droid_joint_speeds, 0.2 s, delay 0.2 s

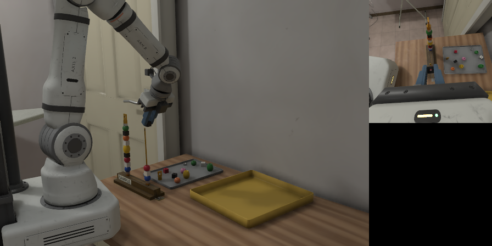R joints -10 4 131 43 55 59, 378 186 274, -13 55 -83, 97 22 -1, 16. Torso joints 511. Base. Camera -159 -1109 614, 45 86 -24, 88 -47 -3

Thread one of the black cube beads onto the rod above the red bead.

[-0.07, 0.01, 0.01, 0.03, -0.04, 0.03, 0.88, 0.000, 0.000, 0.000, 0.00]
